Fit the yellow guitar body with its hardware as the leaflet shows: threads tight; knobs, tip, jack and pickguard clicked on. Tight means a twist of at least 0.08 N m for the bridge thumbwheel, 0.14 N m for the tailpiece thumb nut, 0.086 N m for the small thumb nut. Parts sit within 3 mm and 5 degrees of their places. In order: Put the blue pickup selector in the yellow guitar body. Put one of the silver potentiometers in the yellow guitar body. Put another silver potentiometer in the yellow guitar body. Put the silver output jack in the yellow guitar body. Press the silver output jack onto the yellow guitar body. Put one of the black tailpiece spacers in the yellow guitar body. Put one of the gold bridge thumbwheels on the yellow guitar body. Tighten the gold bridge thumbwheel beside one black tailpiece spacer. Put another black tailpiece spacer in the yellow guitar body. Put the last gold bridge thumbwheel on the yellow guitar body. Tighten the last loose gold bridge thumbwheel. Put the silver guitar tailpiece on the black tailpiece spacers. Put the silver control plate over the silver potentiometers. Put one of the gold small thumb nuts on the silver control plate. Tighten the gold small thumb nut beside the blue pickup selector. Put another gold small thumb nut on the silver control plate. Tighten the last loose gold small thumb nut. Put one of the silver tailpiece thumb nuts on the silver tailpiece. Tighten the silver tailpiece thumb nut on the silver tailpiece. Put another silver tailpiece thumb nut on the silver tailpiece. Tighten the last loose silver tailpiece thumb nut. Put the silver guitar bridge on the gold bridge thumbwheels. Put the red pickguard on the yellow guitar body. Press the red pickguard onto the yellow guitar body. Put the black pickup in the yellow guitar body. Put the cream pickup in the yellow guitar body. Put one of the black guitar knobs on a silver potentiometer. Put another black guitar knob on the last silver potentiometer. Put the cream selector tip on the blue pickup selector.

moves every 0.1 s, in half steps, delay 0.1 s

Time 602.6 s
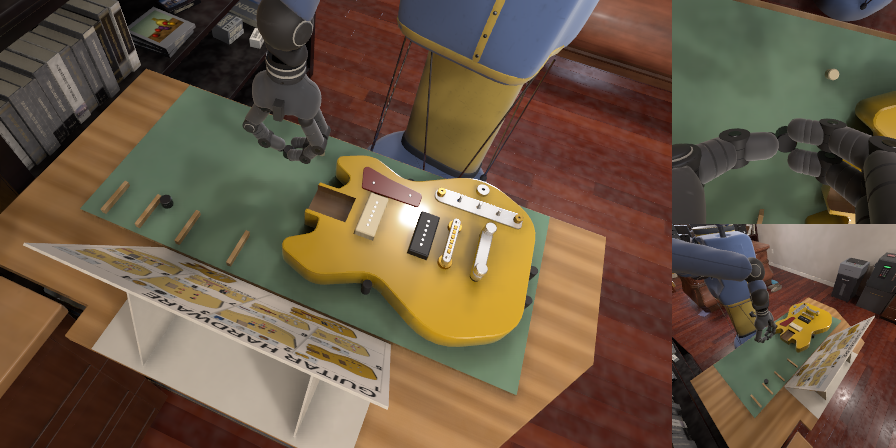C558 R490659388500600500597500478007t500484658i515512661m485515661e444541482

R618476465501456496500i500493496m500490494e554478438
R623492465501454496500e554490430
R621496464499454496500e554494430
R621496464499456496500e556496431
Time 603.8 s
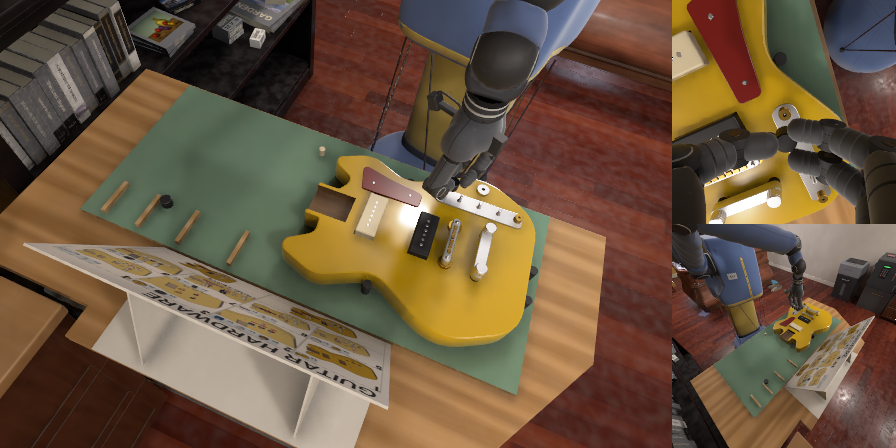C558 R563653366507600503572493569007t500483658i515512661m485514661e487531442

R549514488497480497500
R521510495
R507502498
R502498501
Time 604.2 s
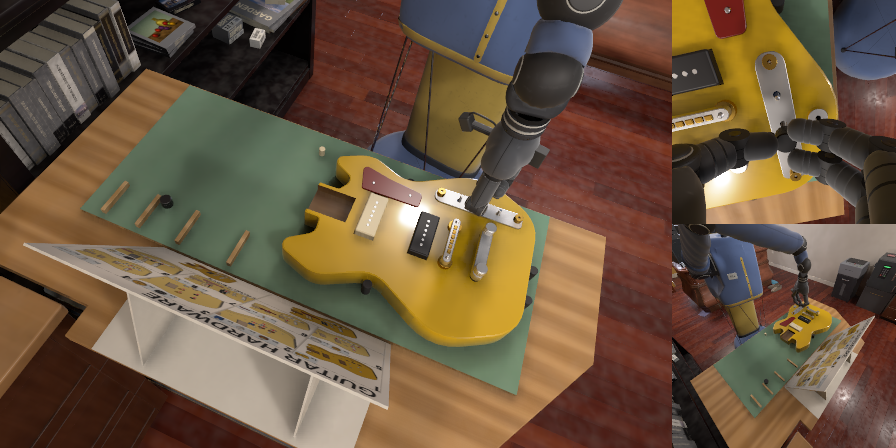C558 R575656363508600502560494580007t500483658i515512661m485514661e495532436

hold
hold
hold
R501500503
R501504503i500494497m500489493
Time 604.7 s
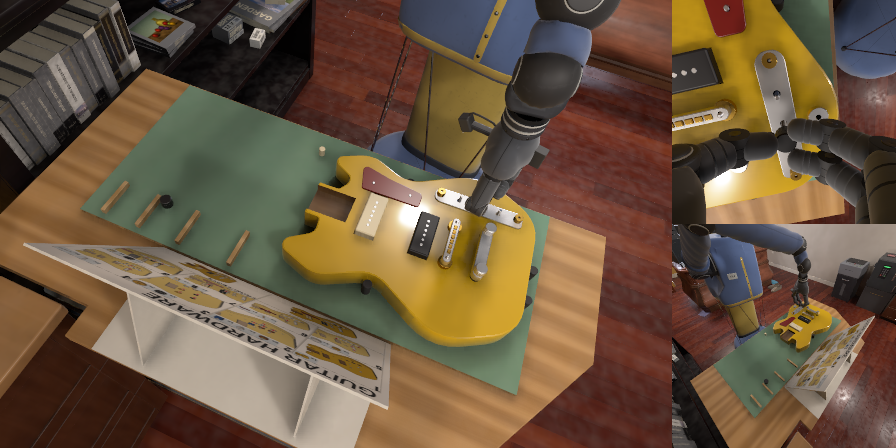C558 R575656363508600502560494579007t500483658i515512661m485514661e495533436

R501508504
R501510503
R502510501
hold
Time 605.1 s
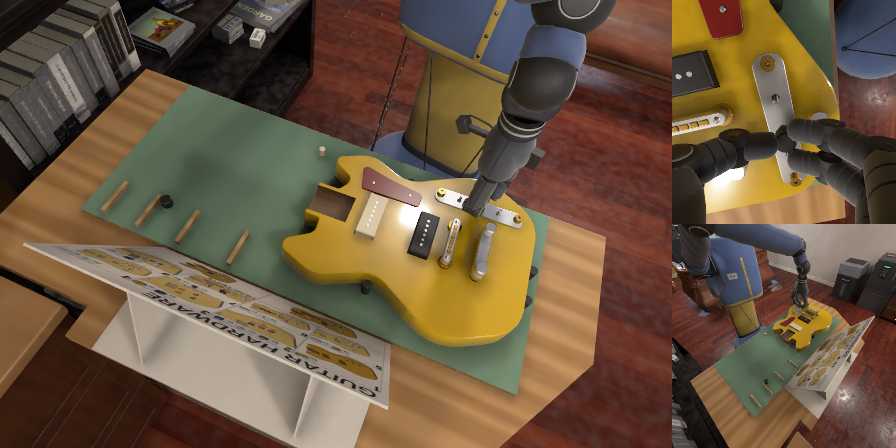C558 R575658363508600502560493579007t500483659i515512661m485514660e494534435

R502502501
R502500501
R502502501
R502504501
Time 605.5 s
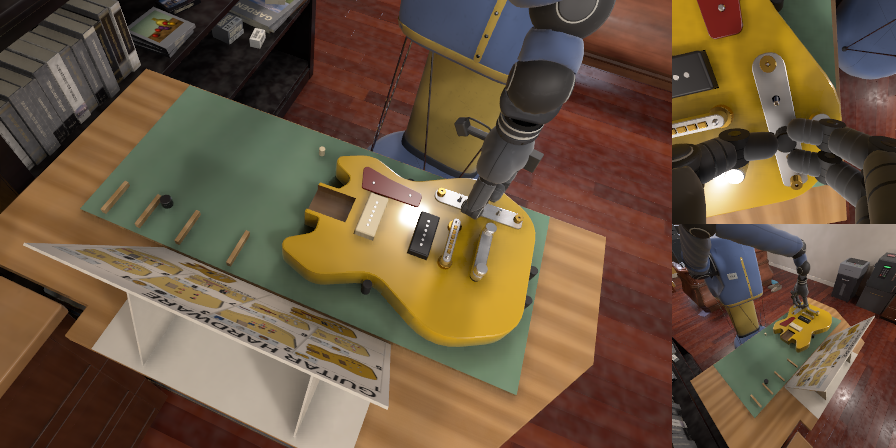C558 R575659363508600502560494579007t500483659i515512661m485514660e494534435

R502508501
R504508501
R504508501
R504508501
